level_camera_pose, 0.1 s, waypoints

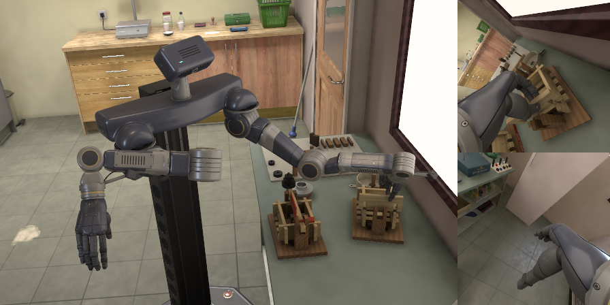R -373 757 909, 0 100 0, 9 0 -100, 96, tips 15 -12 123, 21 106 124, 4 106 125, -13 107 122, -28 104 102. L 527 955 1358, -11 99 6, -24 4 -97, 6, tips 14 -37 124, 23 -58 125, 5 -58 125, -10 -38 58, -22 -42 51. Base. Camera 1908, -3 48 88, 100 7 0
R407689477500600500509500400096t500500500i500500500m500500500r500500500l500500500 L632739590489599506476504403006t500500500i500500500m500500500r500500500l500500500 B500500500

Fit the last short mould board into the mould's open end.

R407689478500600500510500400096 L632745589488599507474504404000t502479492i499509496m500511495r500499500l501500501
